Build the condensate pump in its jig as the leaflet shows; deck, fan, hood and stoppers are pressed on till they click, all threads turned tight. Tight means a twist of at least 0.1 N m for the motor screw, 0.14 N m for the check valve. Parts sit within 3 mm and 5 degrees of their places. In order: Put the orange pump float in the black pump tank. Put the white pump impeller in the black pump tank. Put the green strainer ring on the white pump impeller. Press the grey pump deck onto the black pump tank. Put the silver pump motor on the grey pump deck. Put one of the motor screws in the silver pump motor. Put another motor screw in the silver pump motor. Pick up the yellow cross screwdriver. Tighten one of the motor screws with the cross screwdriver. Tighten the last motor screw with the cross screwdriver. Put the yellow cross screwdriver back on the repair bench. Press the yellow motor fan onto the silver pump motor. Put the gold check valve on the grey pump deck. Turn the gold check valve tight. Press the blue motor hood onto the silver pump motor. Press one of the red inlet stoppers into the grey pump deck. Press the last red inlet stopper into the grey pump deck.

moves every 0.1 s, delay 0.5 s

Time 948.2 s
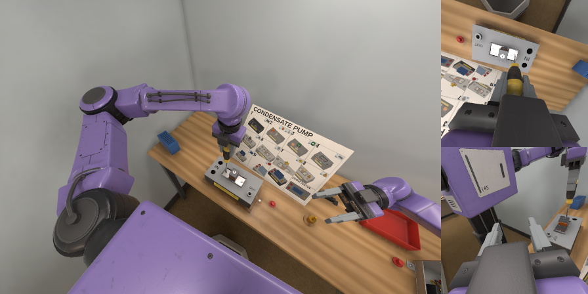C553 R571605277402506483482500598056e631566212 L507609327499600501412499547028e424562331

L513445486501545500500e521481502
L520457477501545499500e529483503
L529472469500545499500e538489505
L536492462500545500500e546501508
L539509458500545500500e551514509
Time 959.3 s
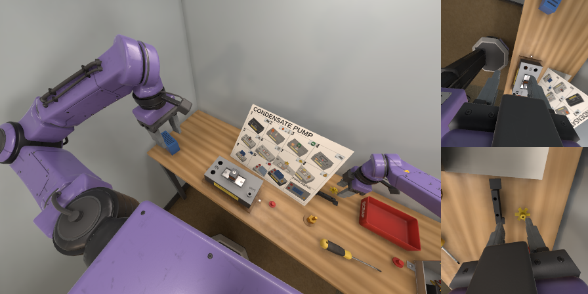C553 R635659311499600499542501591043e626568236 L462585323502600500552499585056e388566303

R501506501
R501512501
R501515500
R500513500
hold
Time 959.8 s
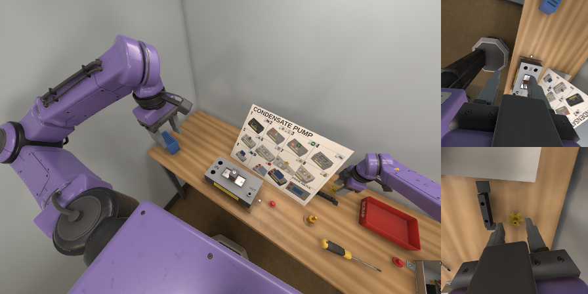C553 R636663314500600500542500591043e624571239 L462585323502600500552499585056e388566303

hold
R500500500
R500500500500500499460
R500500500500500500460
R500500500500500500468
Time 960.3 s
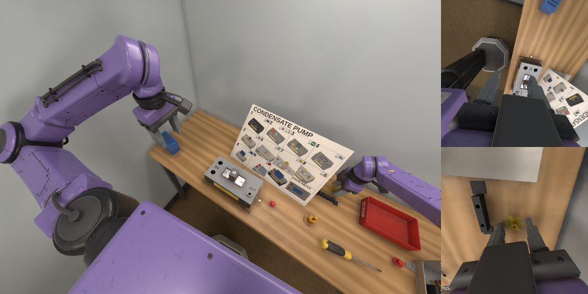C553 R637668314500600500542500591043e623574241 L462585323502600500552499585056e388566303

hold
hold
hold
hold
hold
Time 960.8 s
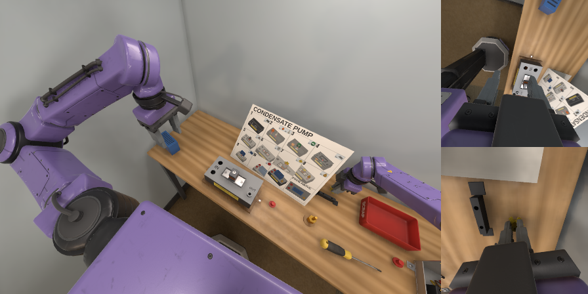C553 R637668314500600500542500591011e623574241 L462585323502600500552499585056e388566303

R500485500
R500469500
R500451499
R499443498499500500500
R499438497
R499437497
R499437495
R499437492
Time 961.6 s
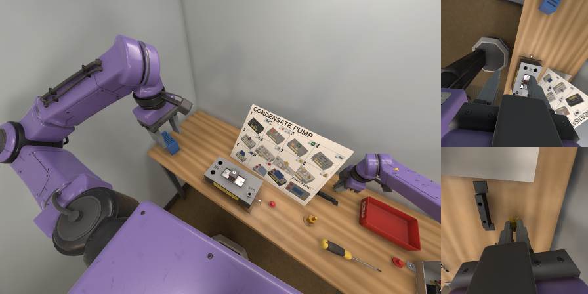C553 R637661314500600501542499591011e624572239 L462585323502600500552499585056e388566303

R498439486
R495444479
R483461471
R469480467
R453494475
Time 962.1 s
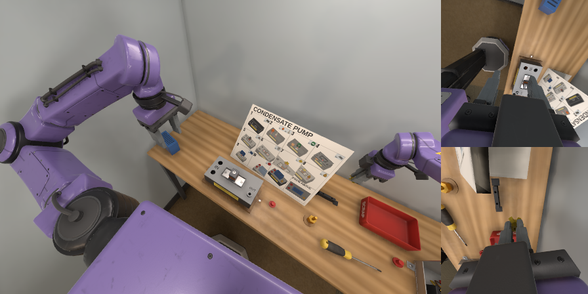C553 R636632313501600501542499591011e626558232 L462585323502600500552499585056e388566303

R444499489
R438500503
R436500510
R436500513
R437501513
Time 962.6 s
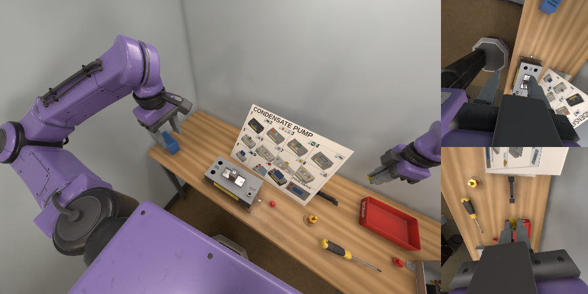C553 R628613301501600501542499591011e627549219 L462585323502600500552499585056e388566303

R438501513
R437500514
R437500515
R437500515
R437501515
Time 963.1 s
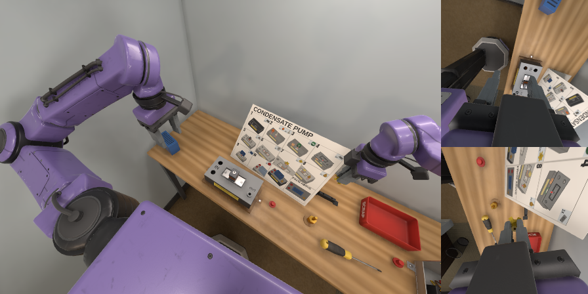C553 R600613303501600500542500591011e626546223 L462585323502600500552499585056e388566303

R437501514
R437501514
R437500514
R436500515
R436502515
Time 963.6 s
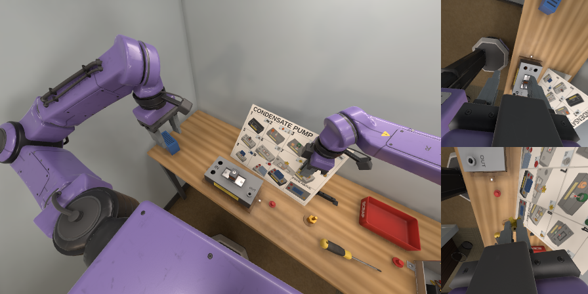C553 R571613310501600500542500591011e618543240 L462585323502600500552499585056e388566303

R437507514
R440514513
R449527511
R459538509
R474541506
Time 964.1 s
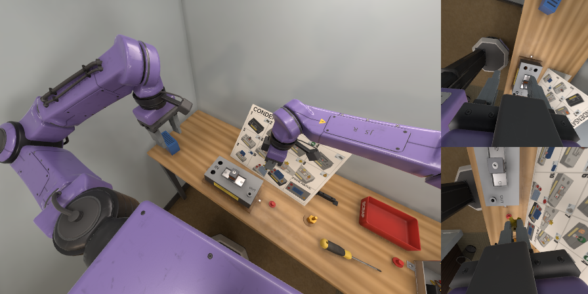C553 R542613316501600499542500591011e603542258 L462585323502600500552499585056e388566303

R487536503
R496523501
R499510500500500501500
hold
hold
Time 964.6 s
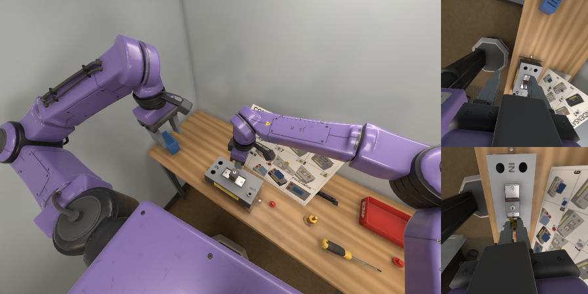C553 R518624321501600499542500591011e584548272 L462585323502600500552499585056e388566303

R500501500
R501503500
R501506499501500500500
R500507499
R500508499
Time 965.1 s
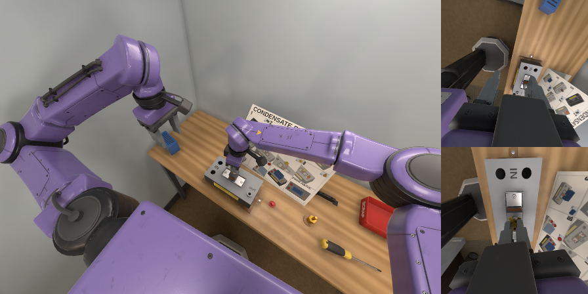C553 R516632322500600499542500591011e581554275 L462585323502600500552499585056e388566303

R500508500
R500509500
R500508500
R500505500
hold
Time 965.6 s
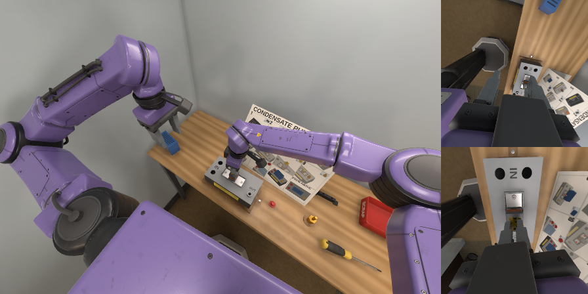C553 R516634322500600500542500591011e581555275 L462585323502600500552499585056e388566303

hold
R500505500
R500509500
R500513500
R500516500
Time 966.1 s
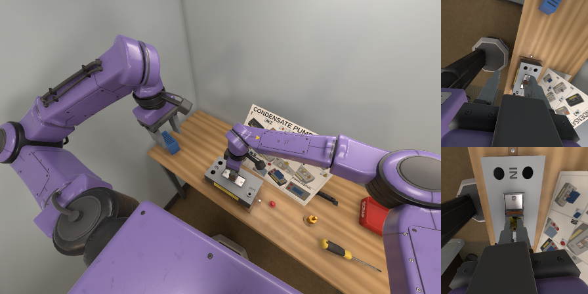C553 R516637322500600500542500591011e581557276 L462585323502600500552499585056e388566303

hold
hold
R500507500
R500501499
R500499499
hold
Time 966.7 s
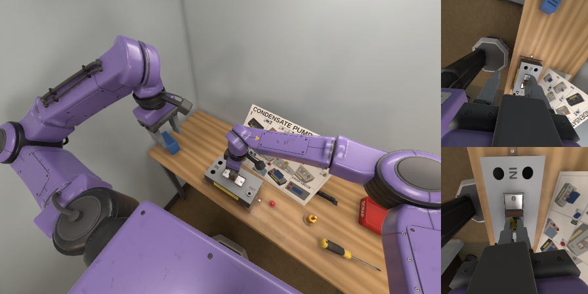C553 R516638323500600501542499591012e581558277 L462585323502600500552499585056e388566304

hold
L500499499
hold
R500499499499500500513
hold
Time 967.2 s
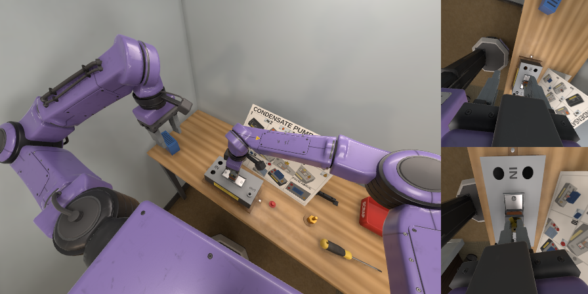C553 R516637322500600500542500591011e581557275 L462585323502600500552499585056e388566303

hold
R500500500
hold
hold
R502488499500497500500
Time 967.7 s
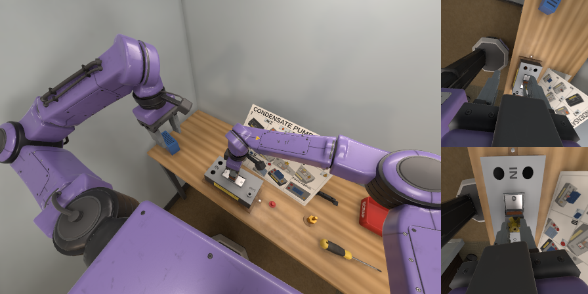C553 R516637322500600500542500591024e581557275 L462585323502600500552499585056e388566303

R505477498500492500500
R515476493500481500500
R525486487500471500540
R532495483500465500540
R535502482500464500531
R535505482500464500500
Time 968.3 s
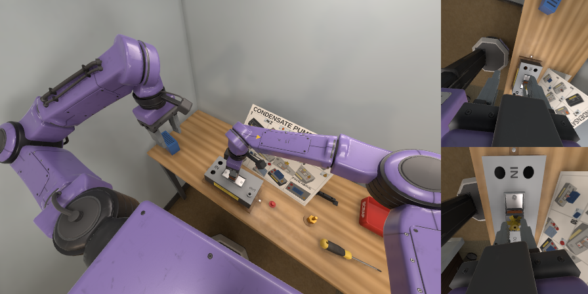C553 R516635321500600500540500592024e582557275 L462585323502600500552499585056e388566303

R535507482500463500500
R534507481499463499500
R534508482499463499500
R534508482500464499500
R534509482500464500500
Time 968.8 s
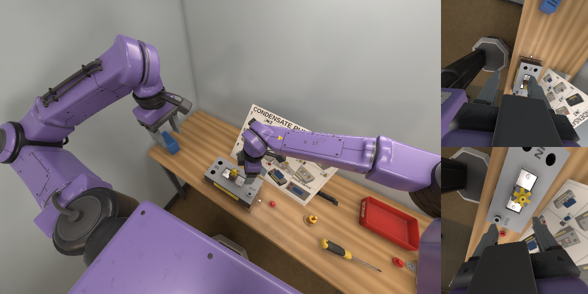C553 R529630315500600500492499600070e592551269 L462585323502600500552499585056e388566303

R535508482500464500500
R534508482500463500500
R534508482500463499500
R534508482499463499500
R534508483499464499500
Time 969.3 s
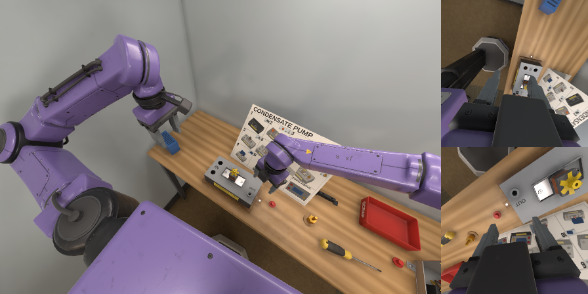C553 R545634307500600501437500577070e605549259 L462585323502600500552499585056e388566303

R534508482499464500500
R534508482500464500500
R534508482500463500500
R534509482500463500500
R534509483500463499500
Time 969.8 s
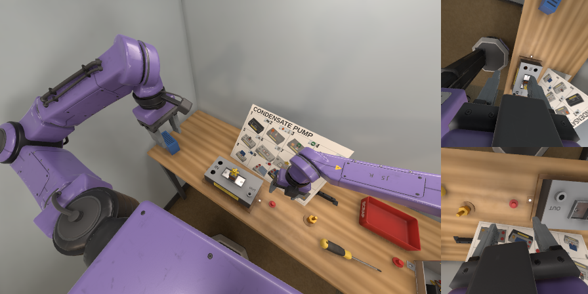C553 R561638299500600500404500528070e616549247 L462585323502600500552499585056e388566303

R534509482500464499500
R533511483500464499500
R532513483499463500500
R530516484499464500500
R524519488500469500500
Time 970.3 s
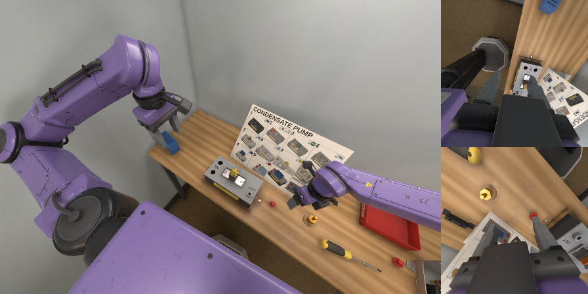C553 R577642290499600500405500469070e623549233 L462585323502600500552499585056e388566303

R516520492500477499500
R508514496500486499500
hold
hold
hold
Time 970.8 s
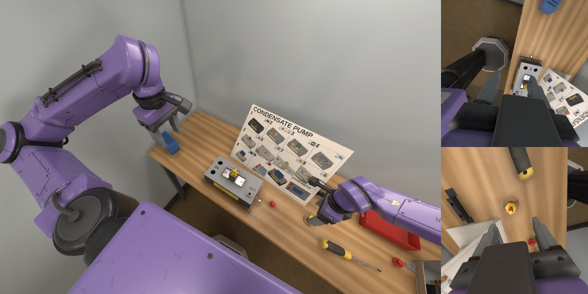C553 R592648283499600500439500421070e627550220 L462585323502600500552499585056e388566303

hold
R500509501
R499518501
R499525501
R500526501
R500523500
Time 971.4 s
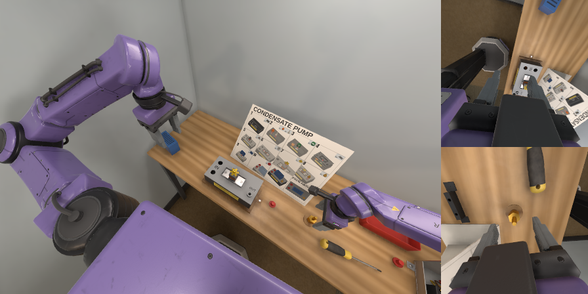C553 R595653281500600500453500412070e628552218 L462585323502600500552499585056e388566303

R500517499500500500500
R500509499
R500503500
hold
hold
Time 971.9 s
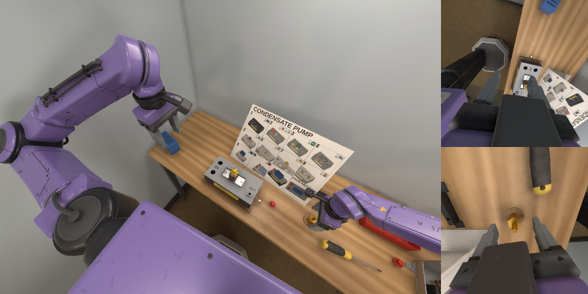C553 R595661281500600500453500412070e628555223 L462585323502600500552499585056e388566303

R500500500500500500460
R500500500500500500460
R500500500500500500460
R500500500500500500470
hold
hold
